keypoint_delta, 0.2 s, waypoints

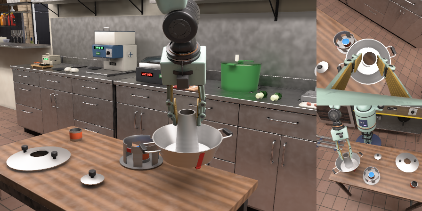R 94 266 951, 11 86 49, 99 -3 -17, 61. Camera 494, 0 23 97, 100 -1 0

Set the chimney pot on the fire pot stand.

R477486513543495508497496497
